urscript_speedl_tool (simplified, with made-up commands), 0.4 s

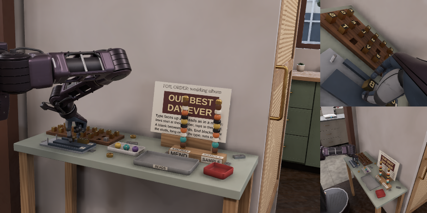R -308 434 1358, 0 100 -1, 41 1 91, 17, tips 12 19 105, 12 61 105, 5 37 59, -8 33 53, -18 34 47. Base. Camera 462, 1 21 98, 100 -5 0

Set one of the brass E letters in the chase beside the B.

speedl(in_tool([0.007, 0.083, -0.068, 0.00, 0.00, 0.00]), a=5)
rq_move(211)
set_thumb([0.000, 0.000, 0.000])
set_index([-0.001, -0.006, 0.000])
set_middle([0.000, 0.000, 0.007])
set_ring([0.000, 0.000, 0.003])
set_little([0.001, -0.001, 0.003])
set_base([0.000, 0.000, 0.000])
